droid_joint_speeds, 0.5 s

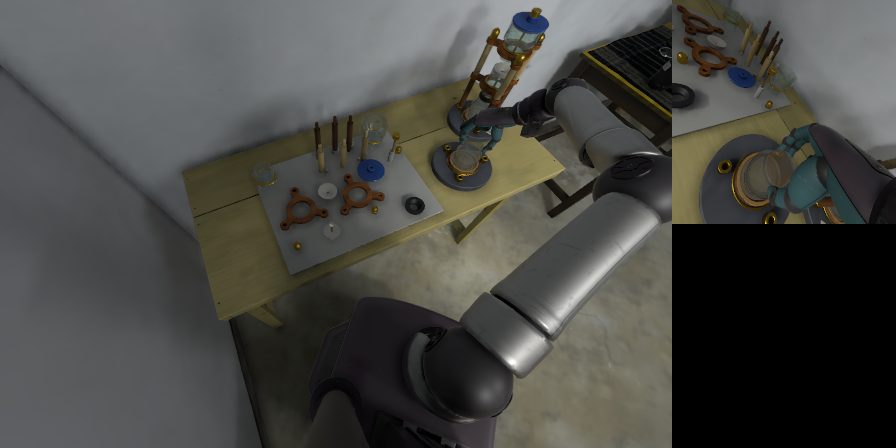R joints 26 69 41 49 -1 65 -85, 701 0 112, -1 1 -100, 25 97 0, 49, tips 15 15 124, 24 79 125, 6 79 125, -10 43 56, -22 42 51. Torso joints 604. Camera 2 176 749, 42 16 -89, 36 -93 0

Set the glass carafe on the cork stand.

[0.00, 0.00, 0.00, 0.00, 0.00, 0.00, 0.00, 0.32, -0.003, -0.052, 0.006, 0.002, 0.036, 0.002, 0.000, 0.034, 0.004, 0.001, -0.004, 0.009, 0.000, -0.003, 0.009, 0.000]
